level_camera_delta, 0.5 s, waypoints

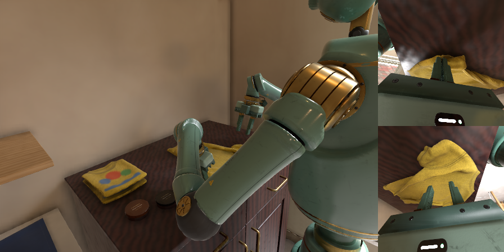R 219 367 897, -27 96 -12, 69 11 -71, 38. L 26 447 677, 21 94 25, -70 -3 71, 3. Base. Camera 487, -2 35 94, 100 6 0

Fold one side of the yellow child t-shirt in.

R500500500 L521467521493500507498 B500500500
